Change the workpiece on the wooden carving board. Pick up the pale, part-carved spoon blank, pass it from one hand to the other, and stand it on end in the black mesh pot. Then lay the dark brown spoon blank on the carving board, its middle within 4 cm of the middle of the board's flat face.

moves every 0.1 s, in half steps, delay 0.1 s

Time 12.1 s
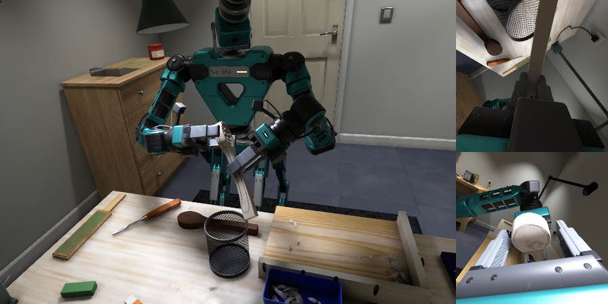C528 R497577416592482464461437433082e421608501 L498593400420560490461437433019e566605459

R506498497500500500460
R502500500500500500460
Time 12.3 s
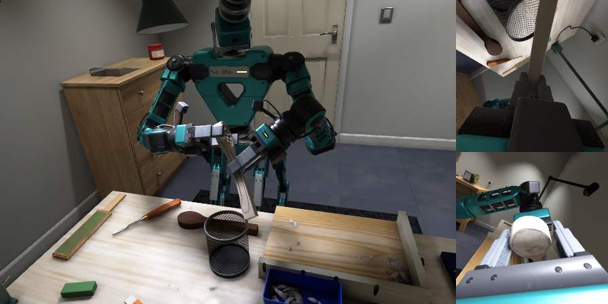C528 R499576416592482464461437433067e422608500 L498593400420560490461437433019e566605459

R498498500500502500490
R498500500500500500490
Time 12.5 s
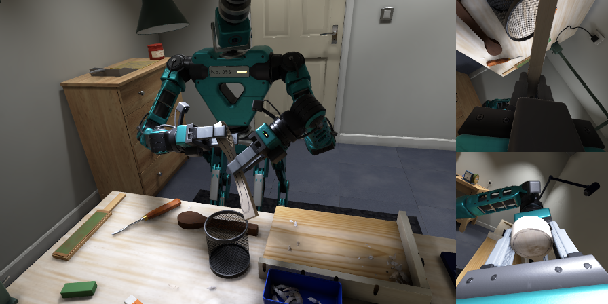C528 R499576416592482464461437433060e422608500 L498593400420559490461437433019e566605459

R498500500500500500490
hold
